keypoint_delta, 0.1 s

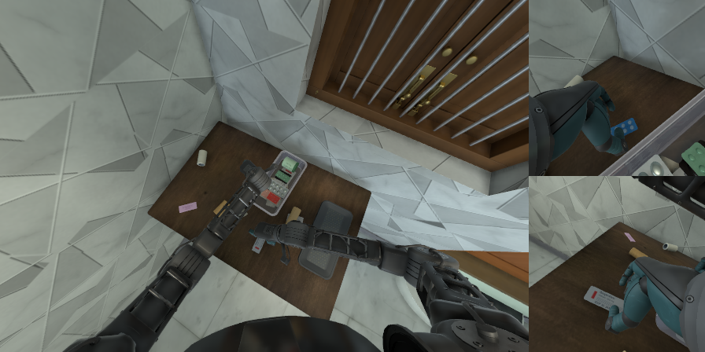R -10 801 23, -8 98 -20, -90 2 43, 27, tips 16 17 107, 16 76 107, 6 43 74, -10 40 66. L -51 801 336, 16 98 13, 70 -2 -71, 23, tips 16 -20 106, 17 -74 108, 6 -43 74, -10 -40 66. Base. Head -6 69. Camera 1605, 0 93 36, 100 0 0

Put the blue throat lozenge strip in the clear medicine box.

R500500500t500500500m500500501r500500501 L499504499503501498497501504t500500500i500500500m500500499r500500500 B500500500 E500500
